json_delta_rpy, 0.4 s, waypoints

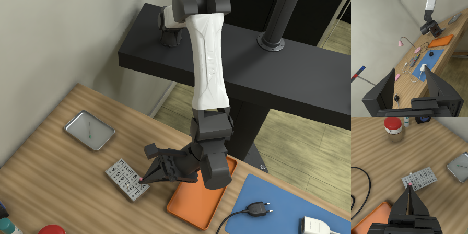R 527 -222 858, 35 -53 -77, -84 -55 -1, 1. L 287 332 1020, 77 -64 -9, -55 -57 -62, 75. Camera 842 -110 1624, -55 -10 -83, -28 96 7

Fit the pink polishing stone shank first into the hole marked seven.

{"right": {"position": {"x": 0.5, "y": 0.2, "z": -3.3}, "rotation": {"roll": -0.2, "pitch": 0.1, "yaw": -0.1}, "grip": 0.00}, "left": {"position": {"x": 0.1, "y": 0.2, "z": 0.1}}}
